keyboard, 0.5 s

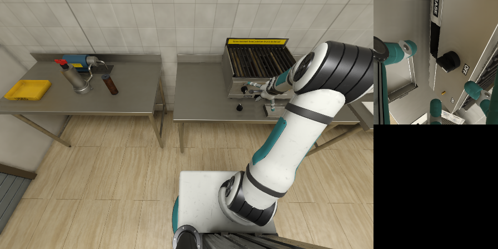R 497 632 647, 30 76 58, 74 -57 36, 84, tips 0 -50 146, 112 -37 129, 29 41 146, -29 41 146, -109 -35 133. Base. Camera 803, 0 84 54, 100 0 0

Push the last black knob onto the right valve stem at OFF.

> a28 f11 s6 k21 q16 j1
